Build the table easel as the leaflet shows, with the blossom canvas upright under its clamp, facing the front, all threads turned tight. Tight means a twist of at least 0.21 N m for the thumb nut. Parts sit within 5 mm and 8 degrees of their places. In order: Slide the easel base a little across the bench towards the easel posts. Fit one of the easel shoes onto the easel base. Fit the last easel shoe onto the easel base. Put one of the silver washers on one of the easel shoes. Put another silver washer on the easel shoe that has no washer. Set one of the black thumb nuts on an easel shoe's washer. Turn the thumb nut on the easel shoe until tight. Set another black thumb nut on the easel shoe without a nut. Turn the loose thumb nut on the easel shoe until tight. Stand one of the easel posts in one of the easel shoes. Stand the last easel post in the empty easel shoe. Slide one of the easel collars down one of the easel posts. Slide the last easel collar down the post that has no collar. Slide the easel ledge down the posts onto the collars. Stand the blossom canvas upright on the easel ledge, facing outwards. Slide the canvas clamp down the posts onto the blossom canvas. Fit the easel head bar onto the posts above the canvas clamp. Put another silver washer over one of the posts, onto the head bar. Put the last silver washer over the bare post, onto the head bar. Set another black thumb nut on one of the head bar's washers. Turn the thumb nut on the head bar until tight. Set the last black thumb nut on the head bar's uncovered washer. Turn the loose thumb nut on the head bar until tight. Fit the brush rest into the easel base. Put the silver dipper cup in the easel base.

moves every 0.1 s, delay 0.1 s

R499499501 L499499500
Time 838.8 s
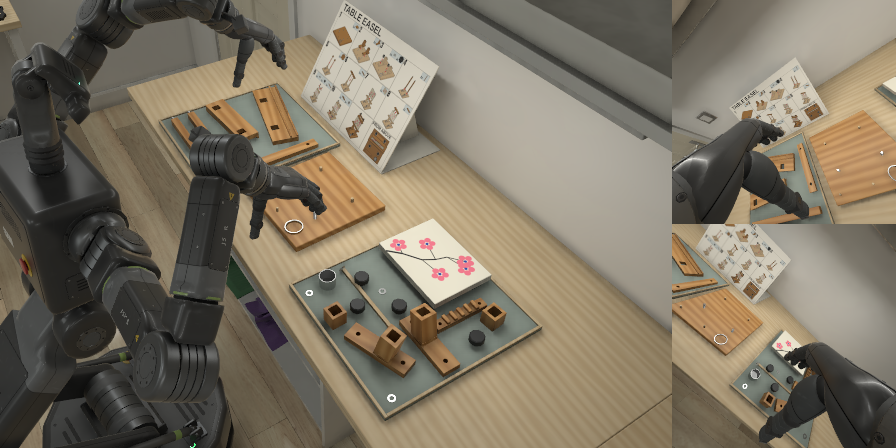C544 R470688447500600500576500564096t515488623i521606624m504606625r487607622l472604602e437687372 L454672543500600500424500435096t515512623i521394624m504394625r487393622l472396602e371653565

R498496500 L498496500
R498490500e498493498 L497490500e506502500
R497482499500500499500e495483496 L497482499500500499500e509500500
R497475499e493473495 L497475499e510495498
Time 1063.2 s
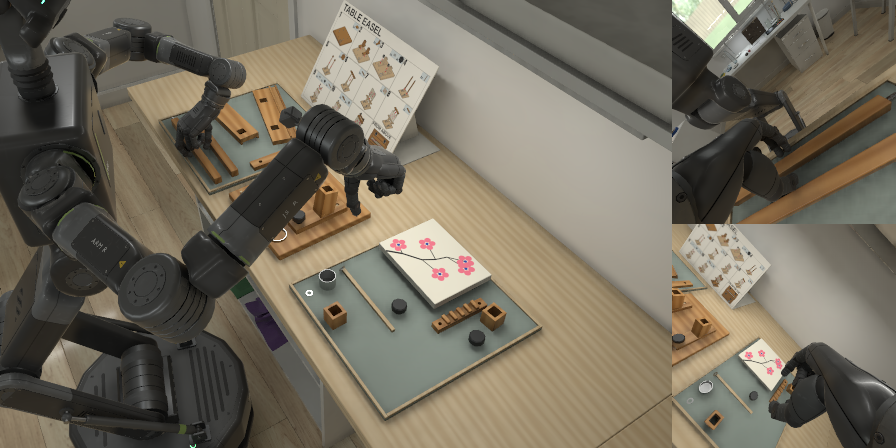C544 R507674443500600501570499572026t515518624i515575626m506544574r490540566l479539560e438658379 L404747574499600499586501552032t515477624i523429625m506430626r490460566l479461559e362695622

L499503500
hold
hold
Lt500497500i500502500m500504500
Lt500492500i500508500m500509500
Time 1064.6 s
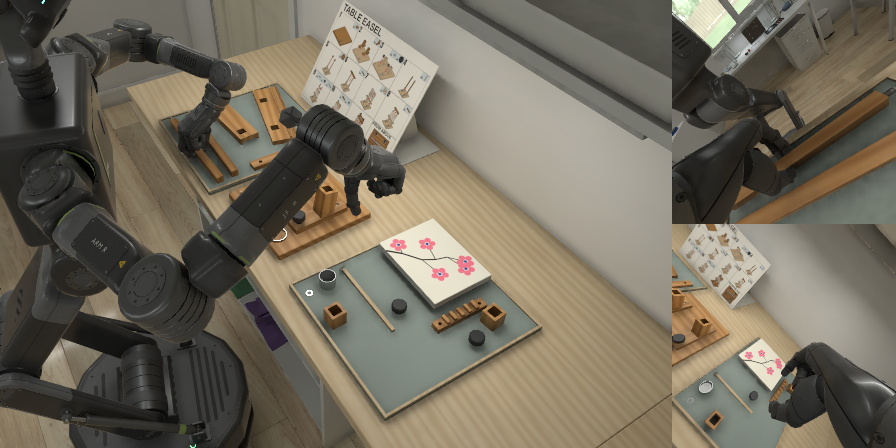C544 R507674443500600501569499572026t515518624i515575626m506544574r490540566l479539560e438659379 L404748574499600499586501552014t516468624i523439625m506439625r490460563l479461557e362695622

Lt503467485i498517493r500500497l501499498
Lt503468485m499516492r500500497l500500498
Lt503470487i499516494m499516493l500500498
L499494500t503471487i499515494m499515493r500499498l500499498
L499485500t502472488
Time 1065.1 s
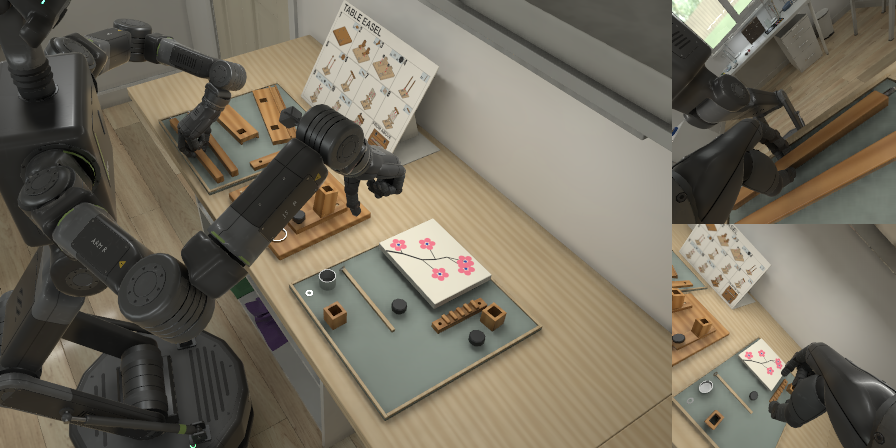C544 R507674443500600501570499572026t515518624i515575626m506544574r490540566l479539560e438659379 L404748574499600499586501552014t516468624i523439625m506439625r491460558l479460553e362695622

L502477498501502498500i498514495l500499499
L508475495502505496500t502473489m499514494r499499499l500499499
L517474489504509492500e523490499
L526473483506512489500i497513495r499499499l500499499e536483497
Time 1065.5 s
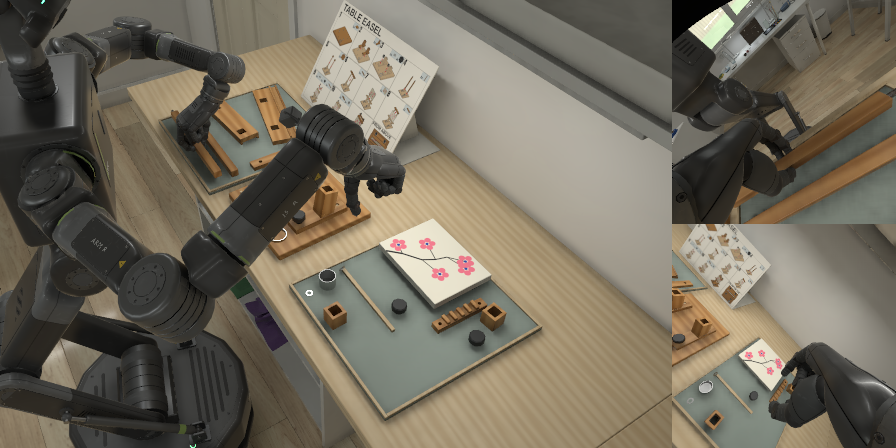C544 R507674443500600501570499572026t515518624i515575626m507544574r490540566l479539560e438658379 L405741574502600500587498549014t516468624i524439625m506439625r490459557l479459552e363694622

L532472480508516486500t502474490r500498499e542476496
L534473478509518484500e545470493
L533476479509520483500e542466491
L530479480509520482500e536468490
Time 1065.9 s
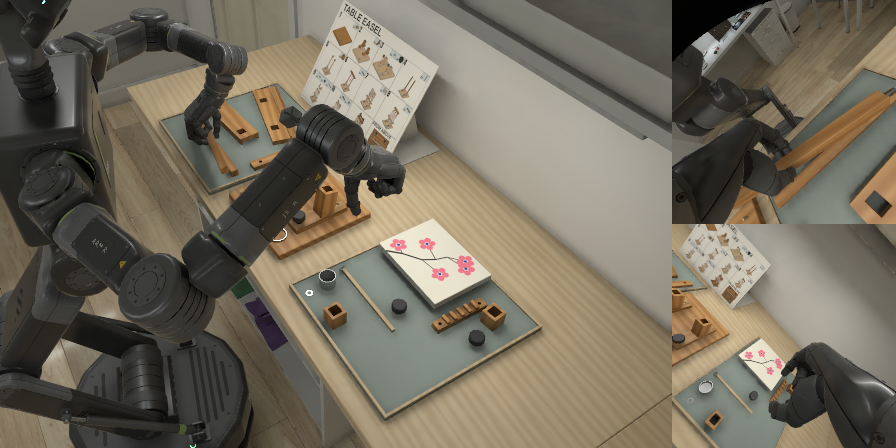C544 R507674443500600501570499572026t515518624i515575626m506544574r490540566l479539560e438659379 L417731567519598508593479531014t516468624i523439625m506439625r490457556l478458551e378686620

L527481482509520482500e531477488
L524484484509520482500e526478488
L523485486509521482500e522478489
L522486487509520482500e517481492
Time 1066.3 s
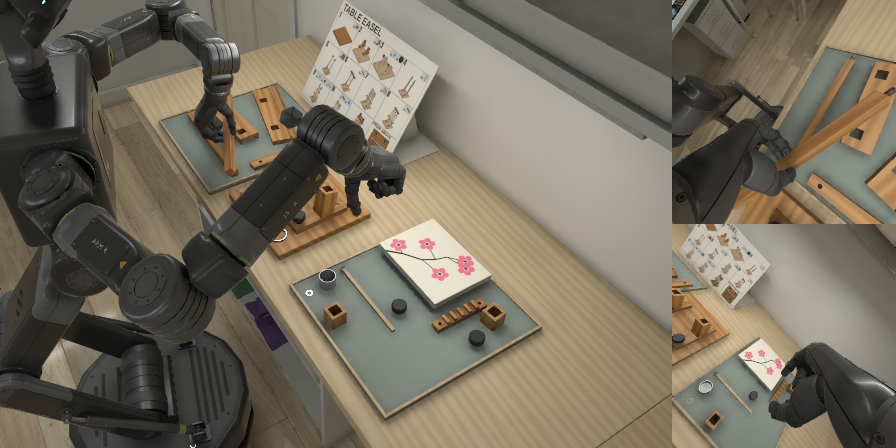C544 R507674443500600501569499572026t515518624i515575626m506544574r490540566l479539560e438658379 L429724560544589510590456502014t516468624i523439625m506439625r490457556l478458551e391675616

L520487487508520482500
L519488488509520482500
L519489489509520482500
L519489490509520482500
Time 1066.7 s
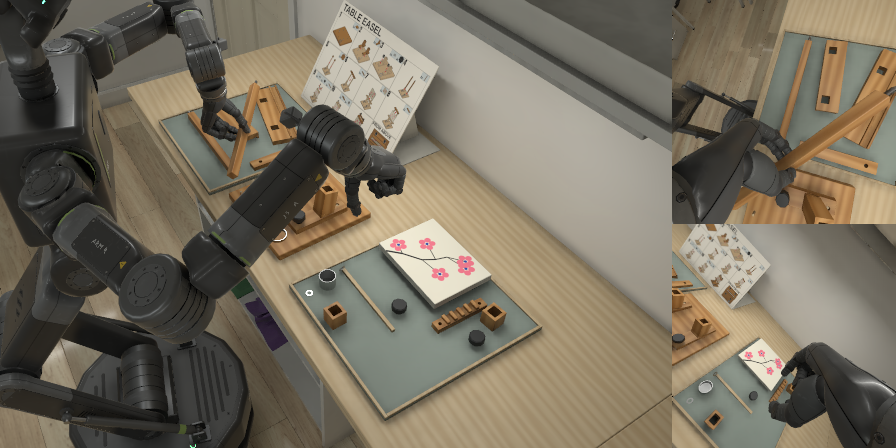C544 R507674443500600501569499572026t515518624i515575626m506544574r490540566l479539560e438658379 L437720555563577506576440478014t516468624i523439625m506439625r490457556l478458551e397670612

L518489490509520482500
L518489490509520482500
L518489490509520482500
L519490491509520482500
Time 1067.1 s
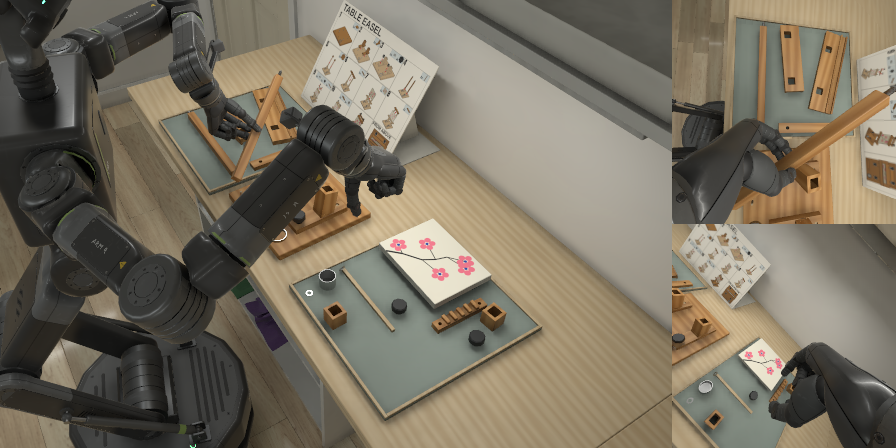C544 R507674443500600501569499572026t515518624i515575626m507544574r490540566l479539560e438658379 L446715550581558494547428450014t516468624i523439625m506439625r490457556l478458551e400669610

L519490491509520482500
L520490491509520482500
L520490490509520482500
L521490490509520482500
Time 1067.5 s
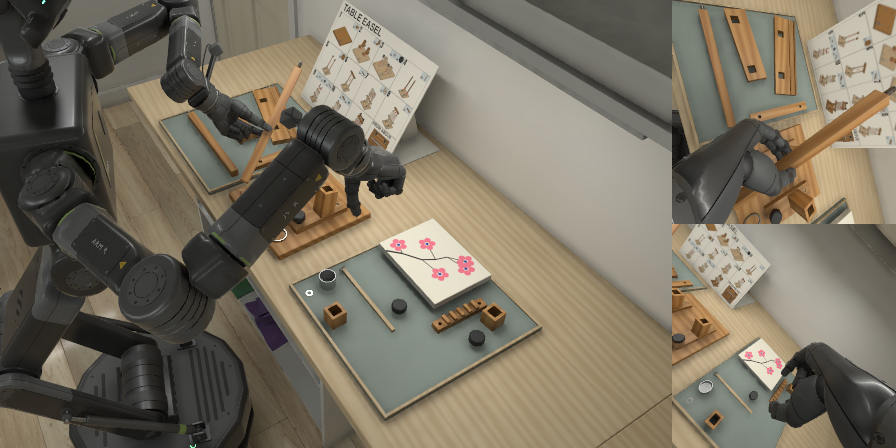C544 R507674443500600501570499572026t515518624i515575626m506544574r490540566l479539560e438658379 L454710545589539477514427433014t516468624i523439625m506439625r490457556l478458551e399668611

L522489490509520482500
L524488490510521482500
L526488489510521481500
L528488488509520482500
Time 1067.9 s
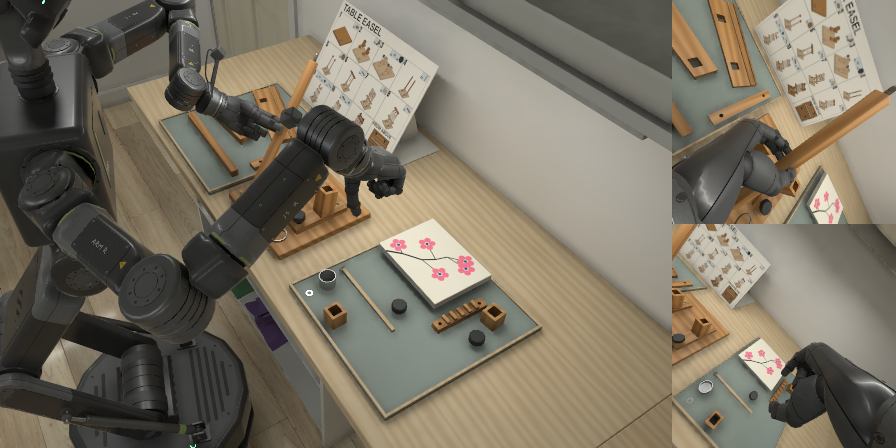C544 R507674443500600501570499572026t515518624i515575626m506544574r490540566l479539560e438658379 L463706540587523456479437425014t516468624i523439625m506439625r490457556l478458551e396669613

L531487487508520482500
L534485485509520482500t502473489
L538483483509520482500
L542482480509520482500e514491491
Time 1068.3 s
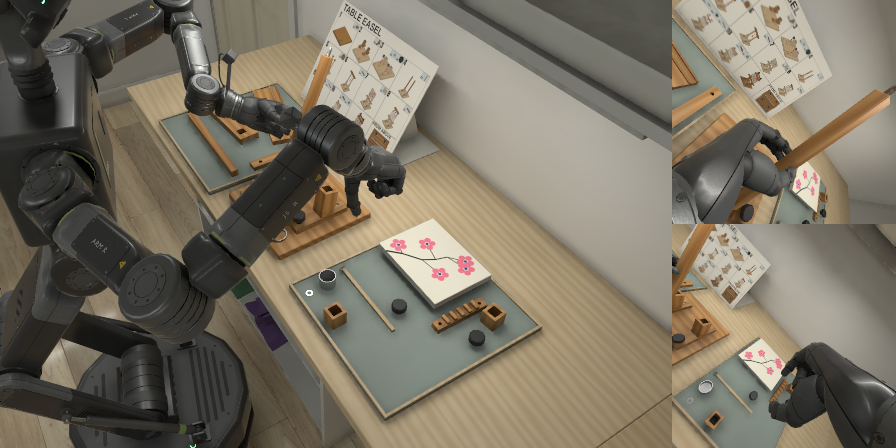C544 R507674443500600501570499572026t515518624i515575626m506544574r490540566l479539560e438658379 L475701533576509436446455429014t516468624i523439625m506439625r490457556l478458551e395671613

L542483480508518484500e518490488
L537486481506515487500e519494486
L528492485504510491500
L519497490503507494500
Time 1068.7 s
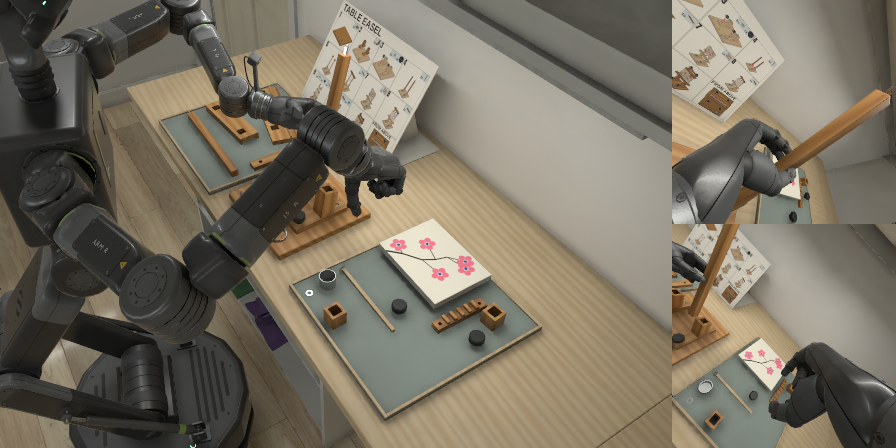C544 R507674443500600501570499572026t515518624i515575626m506544574r490540566l479539560e438659379 L490695525560503420423476441014t515468624i523439625m506439625r490457556l478458551e401668609

L511500494502504496500
hold
hold
L499499501
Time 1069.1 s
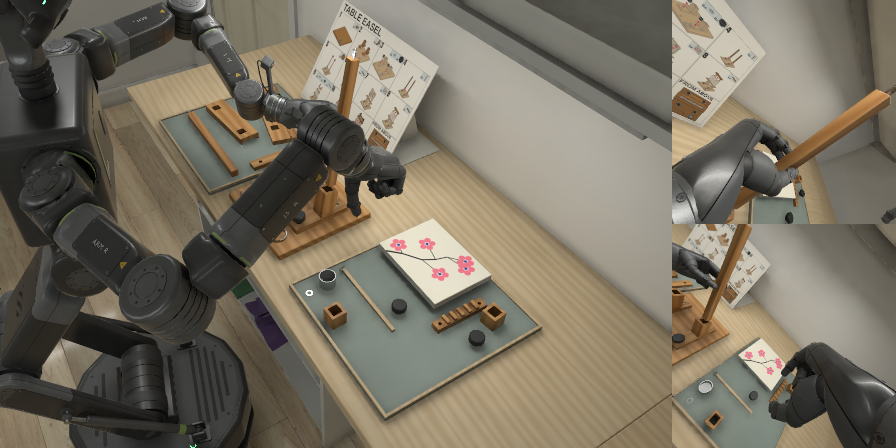C544 R507674443500600501569499572026t515518624i515575626m506544574r490540566l479539560e438659379 L495695521555502416418483446014t515468624i523439625m506439625r490457556l478458551e404670607

hold
hold
hold
L498499502
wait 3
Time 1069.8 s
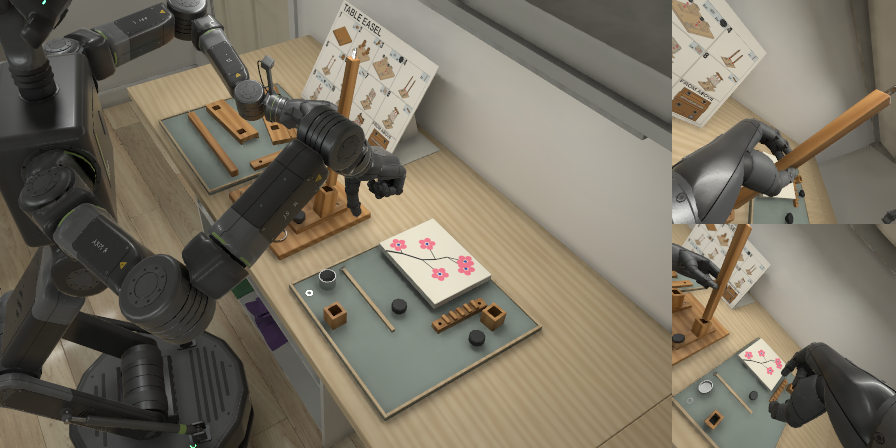C544 R507674443500600501570499572026t515518624i515575626m506544574r490540566l479539560e438659379 L495695521555502416418483446014t515468624i523439625m506439625r490457556l478458551e404670607

hold
L498501500
L497503500500499500500
L496504500
L496504500500499501500
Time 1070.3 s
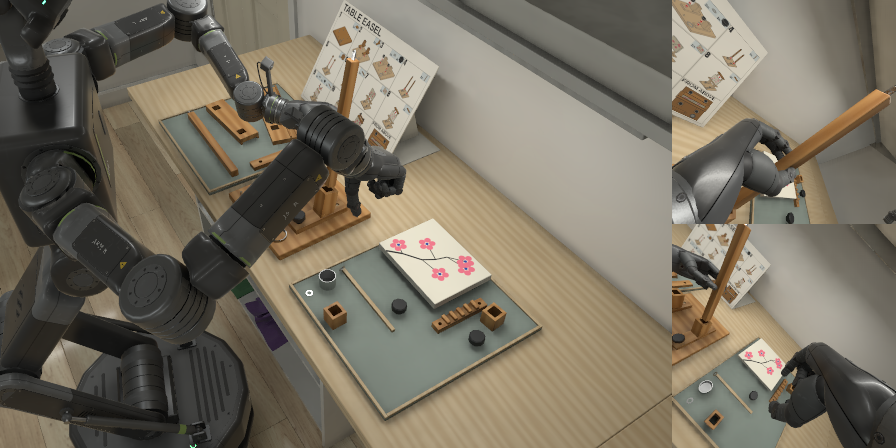C544 R507674443500600501570499572026t515518624i515575626m506544574r490540566l479539560e438659379 L495696521555502417418483445014t515468624i523439625m506439625r490457556l478458551e404671607

L497504500
L497503500
L498502500
L498502500
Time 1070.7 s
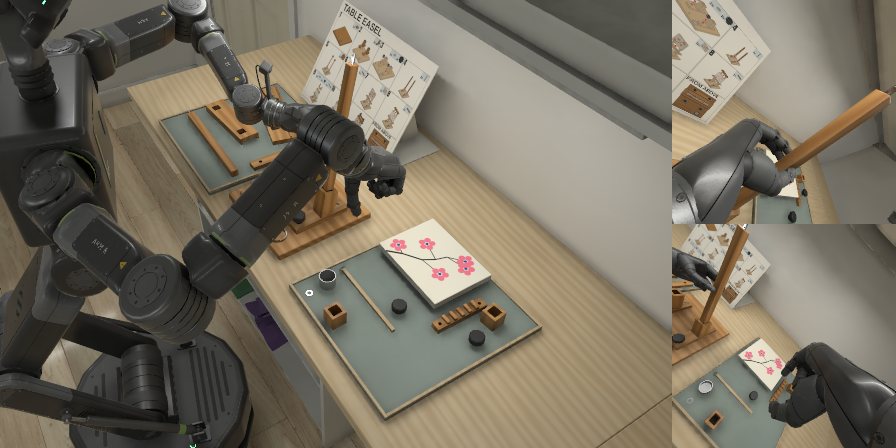C544 R507674443500600501569499572026t515518624i515575626m506544574r490540566l479539560e438659379 L494698521556502417419482445014t515468624i523439625m506439625r490457556l478458551e404672606

L498502500
L498503500
L498503500
L498504500
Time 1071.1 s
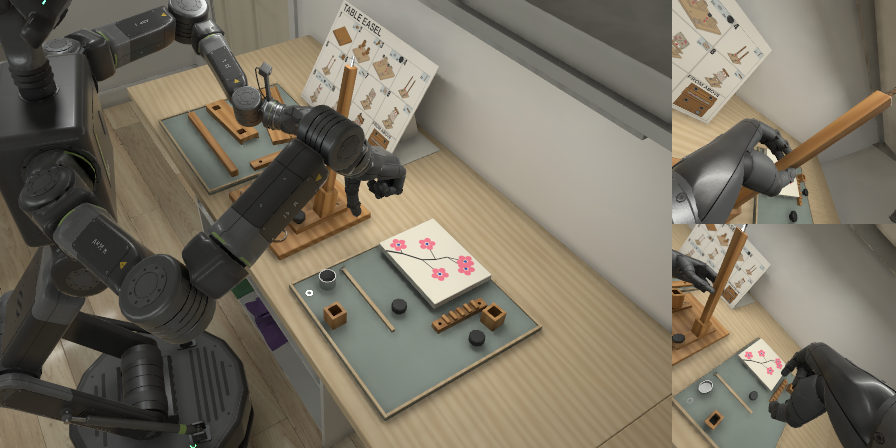C544 R507674443500600501569499572026t515518624i515575626m506544574r490540566l479539560e438659379 L494699521556502417419482445014t515468624i523439625m506439625r490457556l478458551e404673606

L498502501
L498501501
hold
hold
hold
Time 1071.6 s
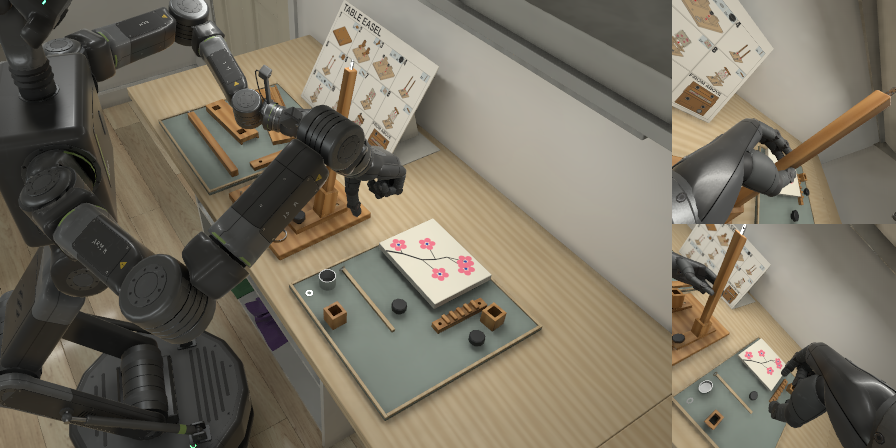C544 R507674443500600501570499572026t515518624i515575626m507544574r490540566l479539560e438659379 L493700521556502417419482445014t515468624i523439625m506439625r490457556l478458551e404674606

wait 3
L497507499
L496515498
L494523498
L494523498
L495520498
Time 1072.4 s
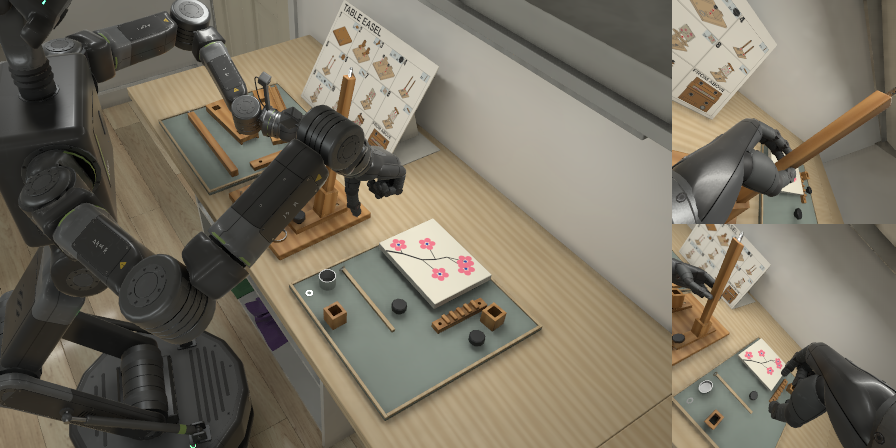C544 R507674443500600501570499572026t515518624i515575626m506544574r490540566l479539560e438659379 L493705520556502417419482445014t515468624i523439625m506439625r490457556l478458551e404678606

L496515498
L497510499
L497507500
hold
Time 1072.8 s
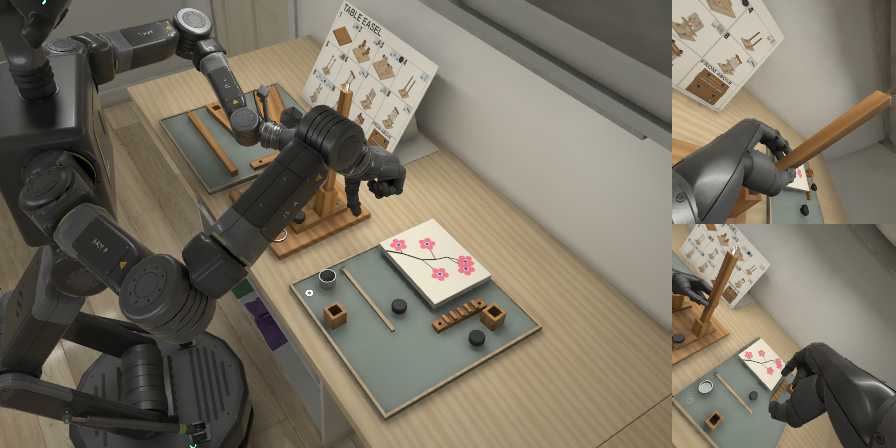C544 R507674443500600501569499572026t515518624i515575626m507544574r490540566l479539560e438659379 L492712519556502417419482445014t515468624i523439625m506439625r490457556l478458551e404683605

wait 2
Lt500486495i499507497m499507497
Lt499500500i500501500m500501500
Lt500501500i500499500m500499500
Lt500501500i500498500m500498500
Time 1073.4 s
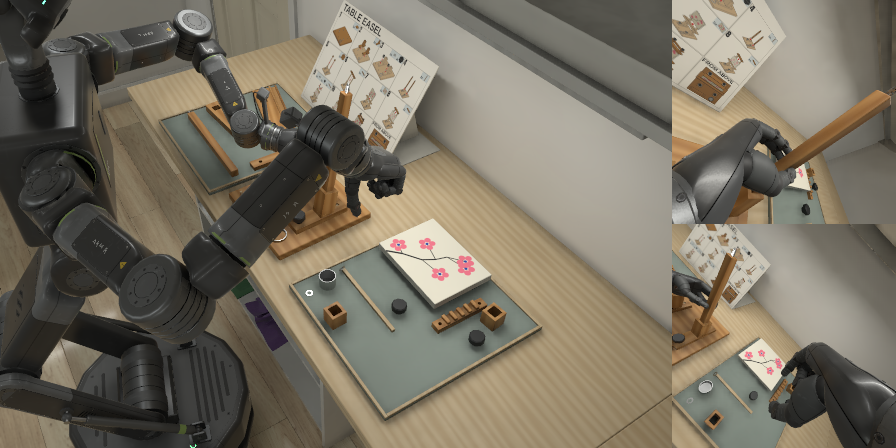C544 R507674443500600501570499572026t515518624i515575626m506544574r490540566l479539560e438659379 L491713519556502417419482445016t515469624i523438625m506439625r490457556l478458551e404683605

Lt500501500i500498500m500498500
Lt500502500i500498500m500498500
Lt500507500i500493500m500493500r500501504l500502503
Lt500506500
Li500496500r500503504l501502506
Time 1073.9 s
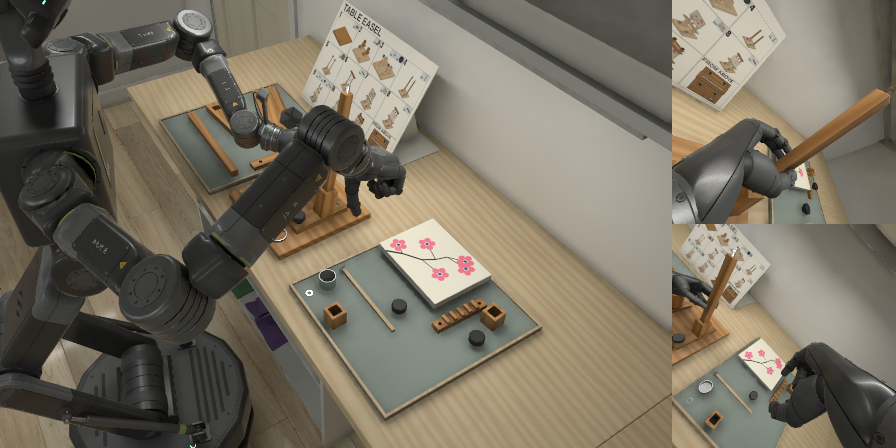C544 R507674443500600501570499572026t515518624i515575626m506544574r490540566l479539560e438659379 L491713519556502417419482445024t515473624i524434625m506434626r490458557l478459551e404683605

Lr500501505l500500504
Lr500501505l500500502
Lr500500504l500500502
hold
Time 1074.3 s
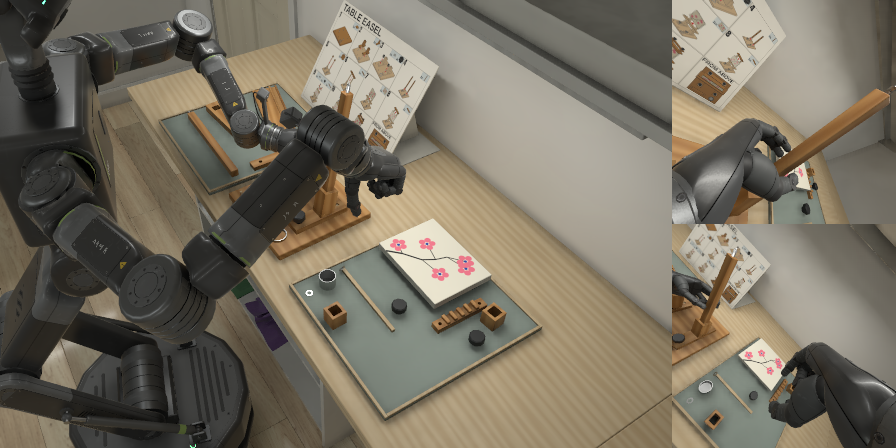C544 R507674443500600501570499572026t515518624i515575626m506544574r490540566l479539560e438659379 L491713519556502417419482445032t515477624i524430625m506429626r490460563l478460557e404683605

Lr500500502
Lr500500501l501500501
L497499502500499500500
L492499507499497502500l500500501
L485499513497494505500
L477499519495490509500
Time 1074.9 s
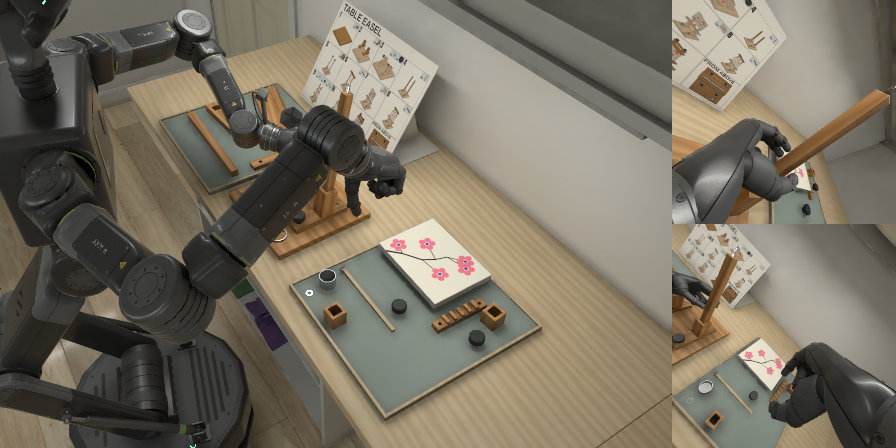C544 R507674443500600501569499572026t515518624i515575626m506544574r490540566l479539560e438659379 L490713520557503418420481444032t515477624i524430625m506429626r490460566l479460559e404683605

L470500521494487511500
L466500523493484514500
L465500523492482516500
L466500521491480517500
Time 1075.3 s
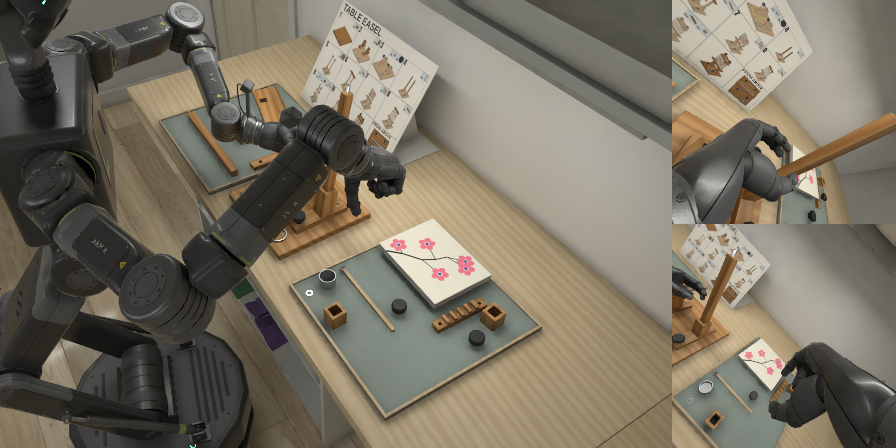C544 R507674443500600501569499572026t515518624i515575626m506544574r490540566l479539560e438659379 L481713528569506428433466434032t515477624i524430625m506429626r490460566l478460559e398680610

L468500519491480517500
L471500517491480518500
L473500516491480518500
L475500514491480518500
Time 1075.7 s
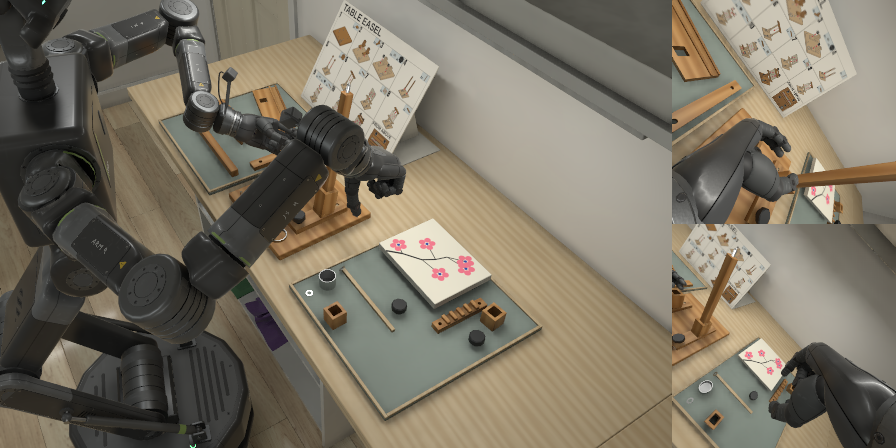C544 R507674443500600501570499572026t515518624i515575626m506544574r490540566l479539560e438659379 L470714536583516446461446425032t515477624i524430625m506429626r490460566l478460559e396678612

L477500513491479517500
L478499513491479517500
L479499512491479517500
L480499511490480518500
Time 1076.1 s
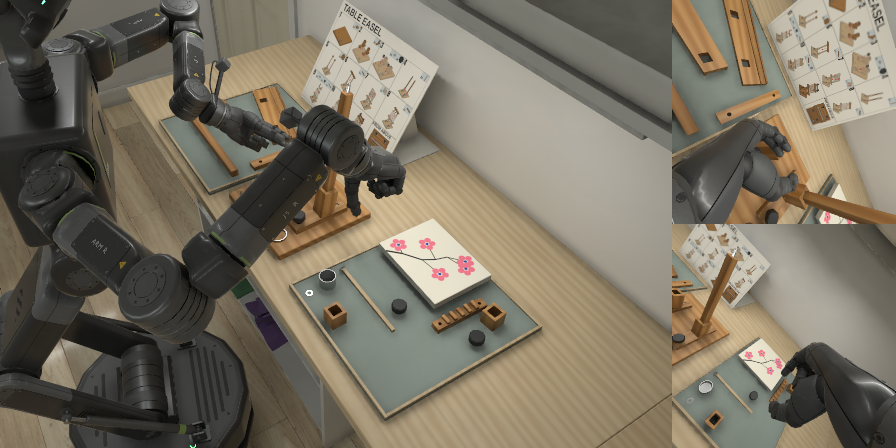C544 R507674443500600501570499572026t515518624i515575626m507544574r490540566l479539560e438659379 L461715542589531466495433426032t515477624i524430625m506429626r490460566l478460559e398675611

L481500511490480518500
L482499511490480517500
L482499511491479517500
L483500512491479518500e502492499
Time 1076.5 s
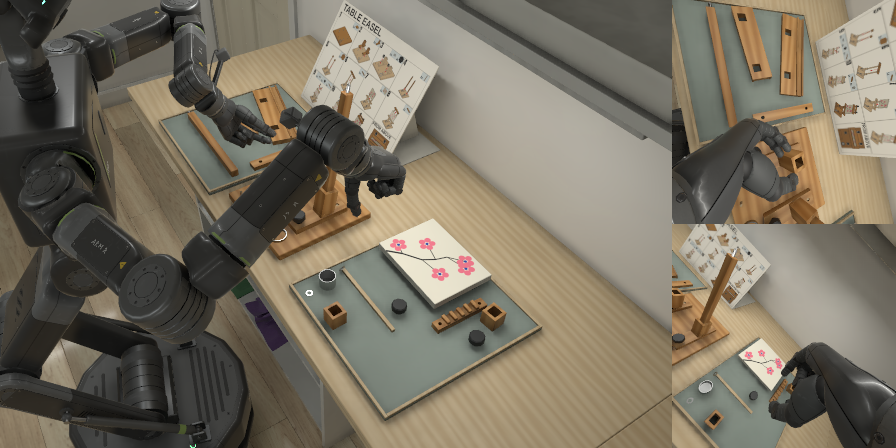C544 R507674443500600501569499572026t515518624i515575626m506544574r490540566l479539560e438659379 L454716547586548484530427438032t515477624i524430625m506429626r490460566l478460559e400674610

L483500512491480518500e500485500
L483500512491480517500e496486504
L482501512491480517500e495491504
L482501513491480517500e492491506
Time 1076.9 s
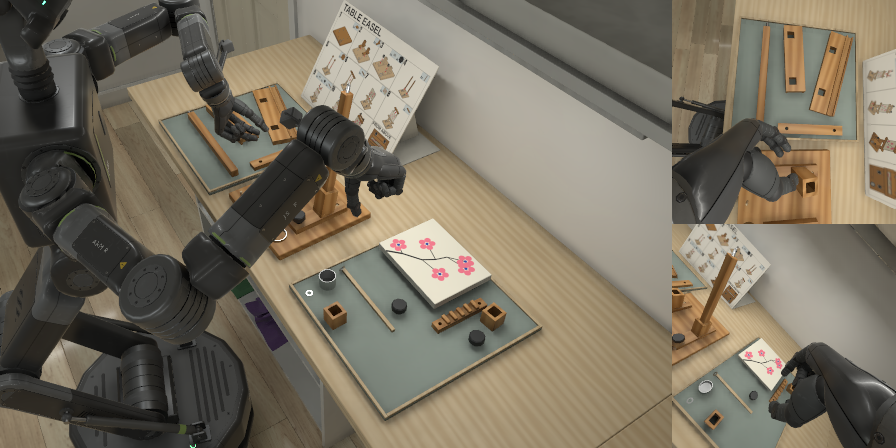C544 R507674443500600501570499572026t515518624i515575626m506544574r490540566l479539560e438659379 L447717552575566500560432459032t515477624i524430625m506429626r490460566l478460559e400670610

L482502514491480518500e491491506
L481502514490479518500e488494508
L480504514490480518500
L479506516491480517500
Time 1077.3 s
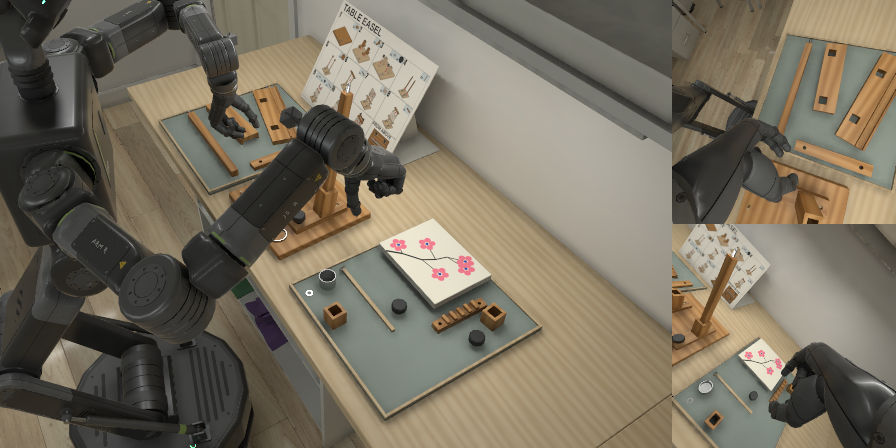C544 R507674443500600501569499572026t515518624i515575626m507544574r490540566l479539560e438658379 L440718557556582508582445485032t515477624i524430625m506429626r490460566l478460559e397667612

L478506517491480517500
L477508518491480517500
L475510519491480518500
L474514520491481517500
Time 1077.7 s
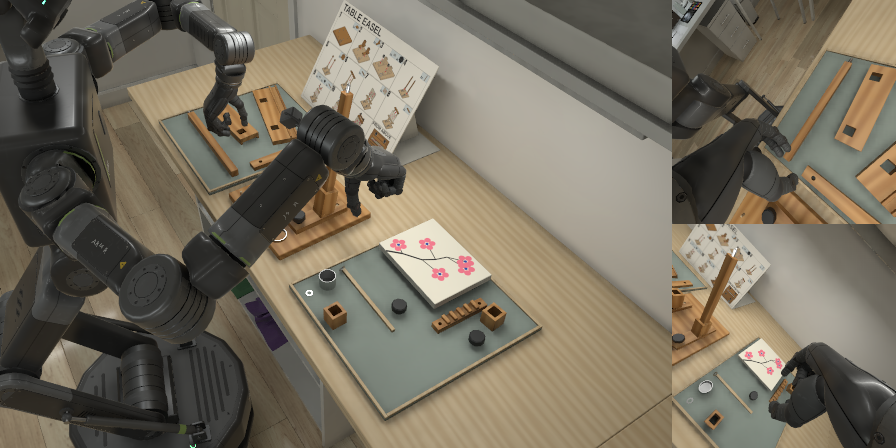C544 R507674443500600501570499572026t515518624i515575626m506544574r490540566l479539560e438659379 L431721563534594510593465515032t515477624i524430625m506429626r490460566l478460559e390669616

L474518520492482516500
L478522518493484514500
L482524514494487512500
L488525510495489510500
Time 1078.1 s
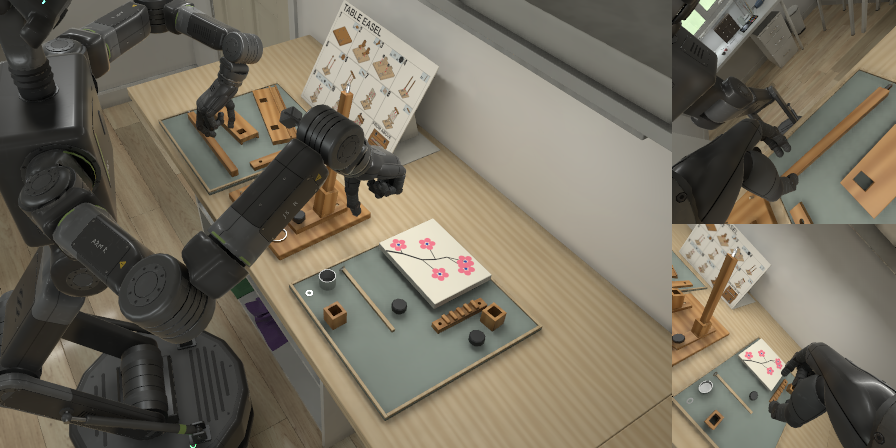C544 R507674443500600501569499572026t515518624i515575626m506544574r490540566l479539560e438659379 L421728570511599505591488539032t515477624i524430625m506429626r490460566l478460559e381674621

L493523505496491507500
L497515502498494504500
hold
hold
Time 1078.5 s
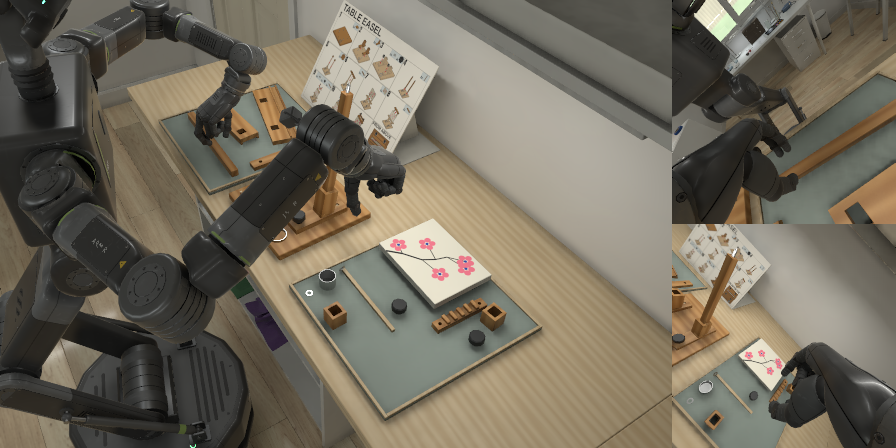C544 R507674443500600501570499572026t515518624i515575626m506544574r490540566l479539560e438659379 L418737573500600500586500551032t515477624i524430625m506429626r490460566l478460559e377679622

hold
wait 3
L500499499
hold
hold
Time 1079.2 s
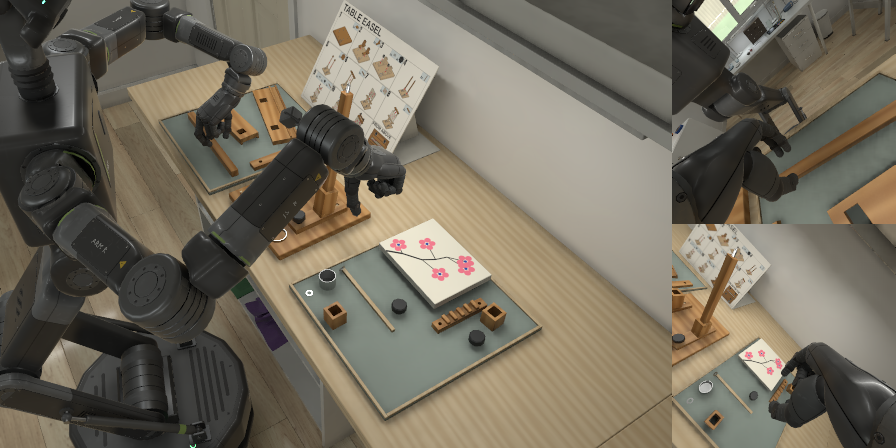C544 R507674443500600501569499572026t515518624i515575626m506544574r490540566l479539560e438659379 L418737573500600500586500551032t515477624i524430625m506429626r490460566l478460559e377679621

hold
L499506501499500501500e501499500
L500514502
L500521502
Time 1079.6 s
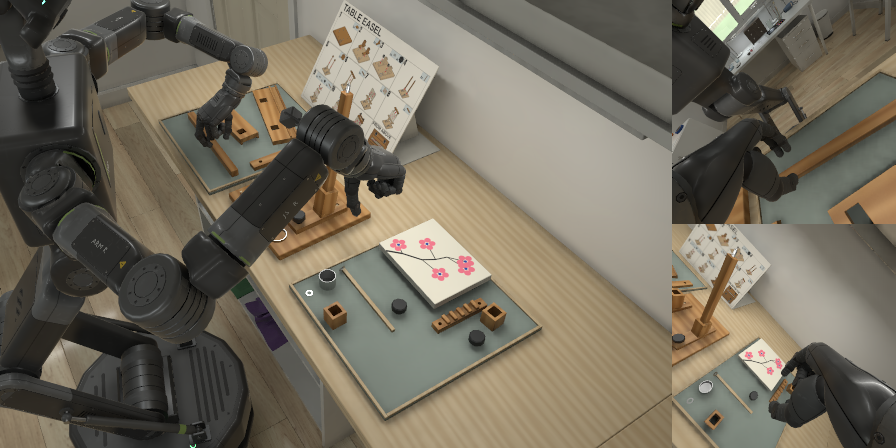C544 R507674443500600501570499572026t515518624i515575626m506544574r490540566l479539560e438659379 L418738573499600500586501551032t515477624i524430625m506429626r490460566l478460559e378679621

L499522501
L499520500
L499516500
L499509500
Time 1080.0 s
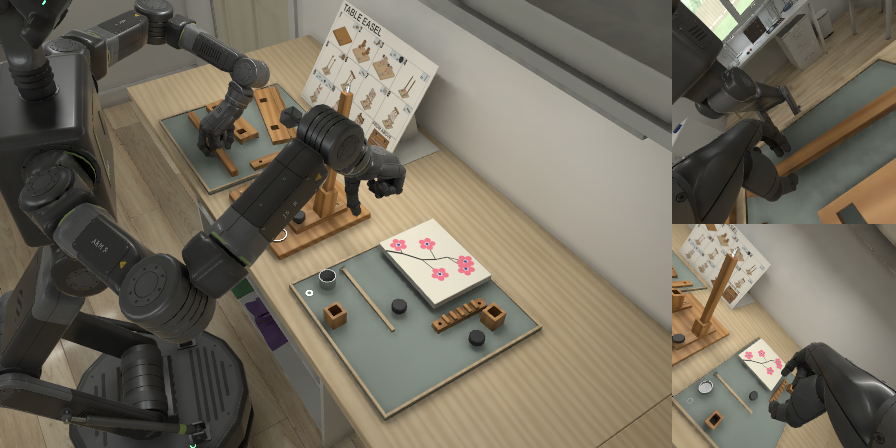C544 R507674443500600501570499572026t515518624i515575626m506544574r490540566l479539560e438659379 L418746573499600499586501551032t515477624i524430625m506429626r490460566l478460559e379681621

L499504500
hold
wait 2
Lt500495500i500505500m500506499
Lt500489500i500511500m500512499
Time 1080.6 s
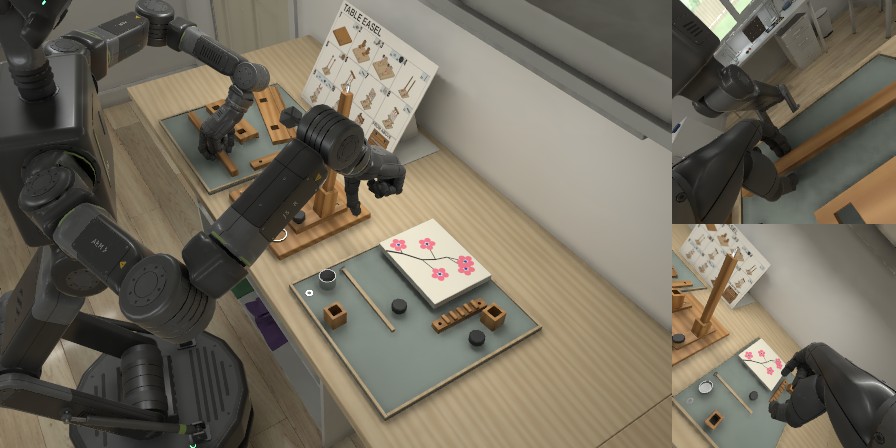C544 R507674443500600501569499572026t515518624i515575626m506544574r490540566l479539560e438659379 L418748573499600499586501551032t515477624i524430625m506429626r490460566l478460559e379682620

Lt500489500i500511500m500511500
Lt500492498i499504499m500504499r500500499
Lt502480492i498507496m500508495r500500497l501500498
Lt504468485i498514494m499514492
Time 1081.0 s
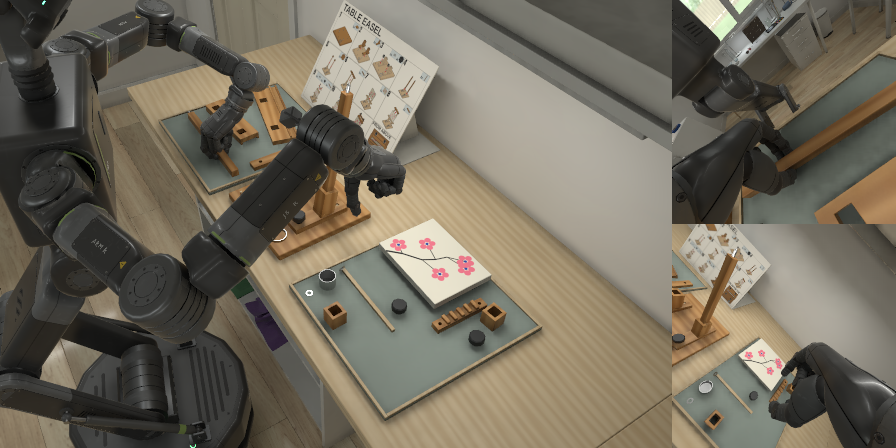C544 R507674443500600501569499572026t515518624i515575626m506544574r490540566l479539560e438659379 L418748573499600499586501551017t515470625i524438626m506438626r490460566l478460559e379682620

Lt504467485i498516494m499516492r500500497l501500497
Lt504468485i498517494m499517492r500500497
Li497518493r500500497l500500498
Lr500500497l500500498
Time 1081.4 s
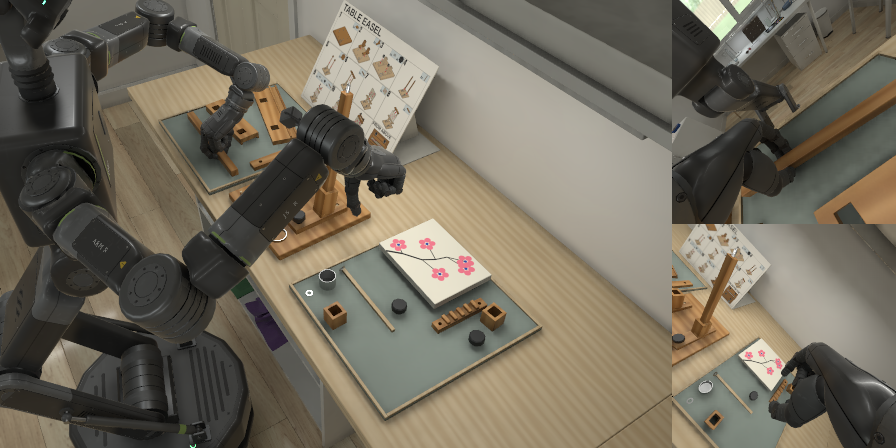C544 R507674443500600501570499572026t515518624i515575626m507544574r490540566l479539560e438659379 L418748573499600499586501551014t516467623i524438625m507438625r490460562l479460556e379682620

Lr500500497l500499498
L499497500
L499489500m498518492r500499498l500499498
L500479500501501499500
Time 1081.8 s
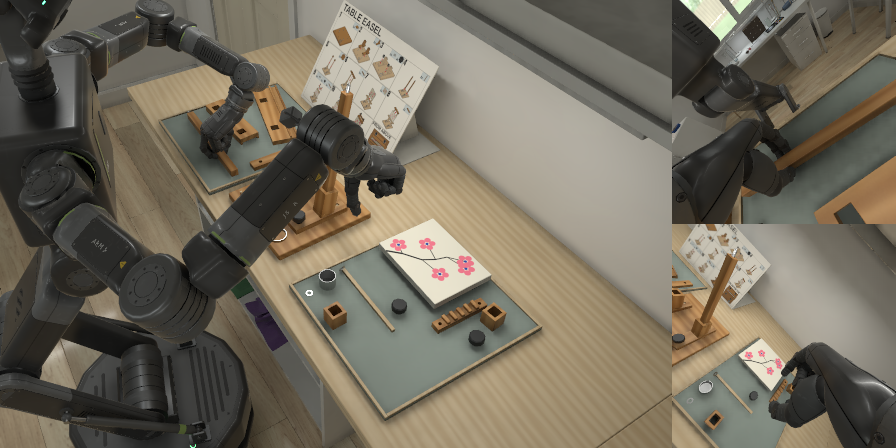C544 R507674443500600501570499572026t515518624i515575626m507544574r490540566l479539560e438659379 L418748573499600499586501551014t516467623i523438625m507438625r490460559l479460554e379682620

L504471498502504496500
L508468496504509492500m499517492r499499499l500499498
L515465493506514487500e512481497
L520463492508517484500
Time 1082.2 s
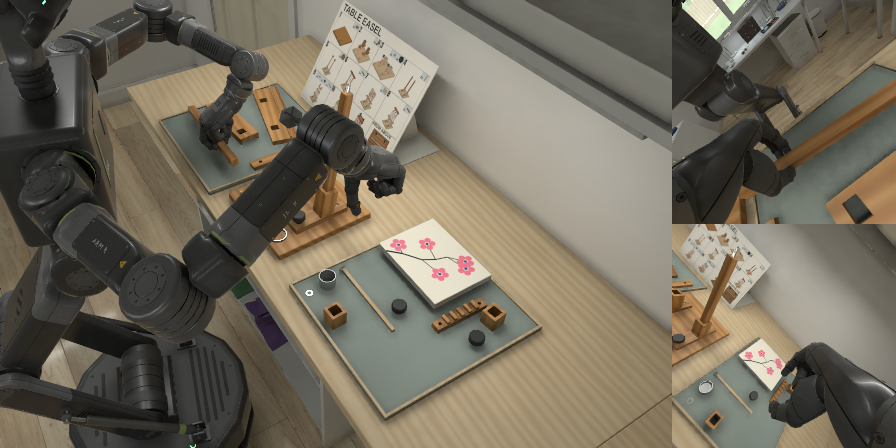C544 R507674443500600501570499572026t515518624i515575626m506544574r490540566l479539560e438659379 L420739572504600501589496546014t516467623i523438625m507438625r490459557l478459552e379679621

L522464491509519483500t503468485r500499499
L521467492510520482500
L519471493510521482500
L517474493510520482500
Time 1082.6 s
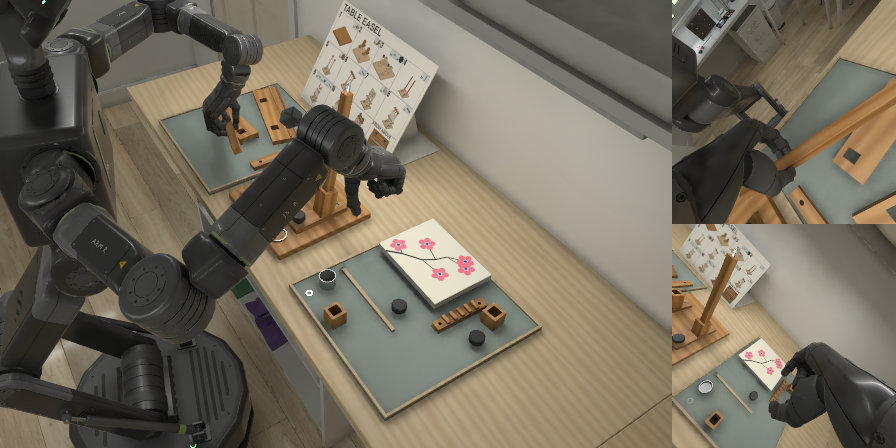C544 R507674443500600501570499572026t515518624i515575626m506544574r490540566l479539560e438659379 L429726570527596509593472522014t516467623i523438625m508438625r490458556l478458551e385672619

L515477494509520482500
L514479495509520482500
L513481495509520482500
L513481495510520481500
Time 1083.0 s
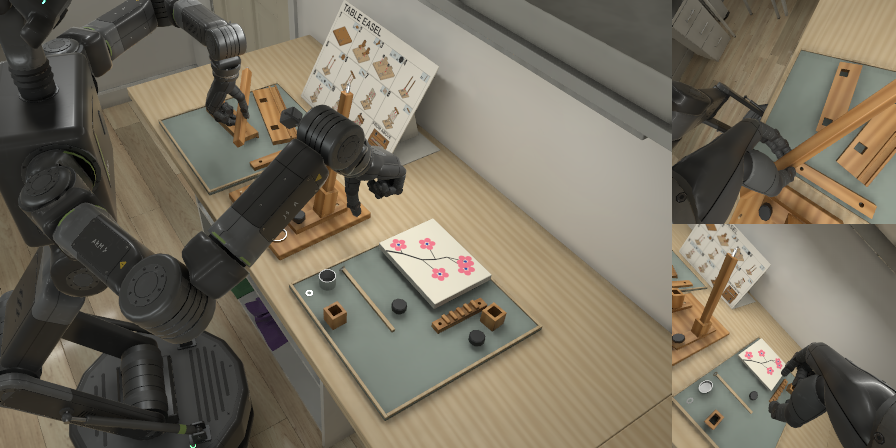C544 R507674443500600501569499572026t515518624i515575626m506544574r490540566l479539560e438659379 L436717567551586509586449493014t516467623i523438625m508438625r490458556l478458551e388667618

L512482496510521481500
L512483497509521482500e493492503
L512484497509520482500e491493504
L513485497509520482500i498517494m498517491r500499500
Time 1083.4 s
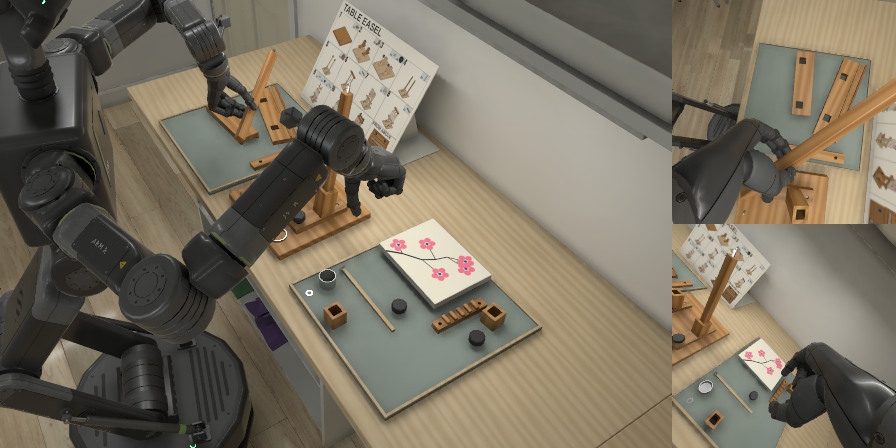C544 R507674443500600501570499572026t515518624i515575626m506544574r490540566l479539560e438659379 L442710565572570502565433465014t516467623i523438625m508438625r490458556l478458551e387664618

L513485497510520481500
L513486497510520482500
L513485496509520481500
L514485497509520482500
